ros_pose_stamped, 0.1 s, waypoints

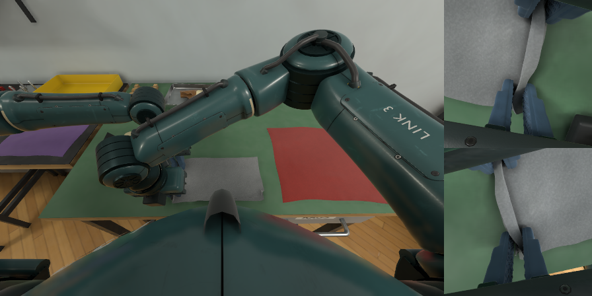R 285 126 835, 21 -8 -97, 2 -100 9, 13. L 371 129 833, 1 -8 -100, -3 100 -8, 13. Base. Head 0 50. Camera 106 0 1228, 64 0 -77, 0 -100 0
right_pose: {position: {x: 0.2845, y: 0.1264, z: 0.8353}, orientation: {x: 0.993, y: 0.017, z: 0.107, w: 0.044}}
right_gripper: {position: 0.0125}
left_pose: {position: {x: 0.3715, y: 0.1294, z: 0.8333}, orientation: {x: -0.013, y: 0.999, z: -0.038, w: 0.005}}
left_gripper: {position: 0.0131}
base: {forward: 0.0000, left: 0.0000, turn_left: 0.000}
head: {pan: 0.001, tilt: 0.872}

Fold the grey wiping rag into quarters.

right_pose: {position: {x: 0.2849, y: 0.1209, z: 0.8323}, orientation: {x: 0.993, y: 0.017, z: 0.106, w: 0.046}}
right_gripper: {position: 0.0065}
left_pose: {position: {x: 0.3714, y: 0.1246, z: 0.8303}, orientation: {x: -0.013, y: 0.999, z: -0.038, w: 0.004}}
left_gripper: {position: 0.0061}
base: {forward: 0.0000, left: 0.0003, turn_left: 0.000}
head: {pan: 0.003, tilt: 0.872}
